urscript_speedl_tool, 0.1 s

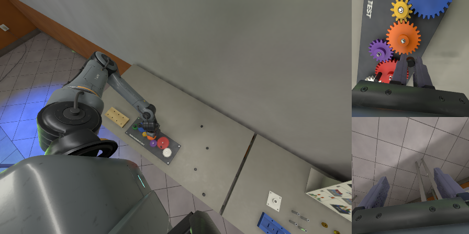R 145 835 -495, 0 100 0, -59 0 81, 94. L -148 846 201, 0 100 0, 39 0 92, 18. Base. Head 54 69. Camera 930, 0 93 36, 100 0 0

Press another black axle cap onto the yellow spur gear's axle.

speedl(in_tool([0.000, 0.000, 0.000, 0.00, 0.00, 0.00]), a=5) # right
rq_move(0) # right
speedl(in_tool([0.191, -0.085, -0.023, 0.00, 0.00, 0.00]), a=5) # left
rq_move(255) # left
set_base([0.000, 0.000, 0.00])
set_head([0.00, 0.00])
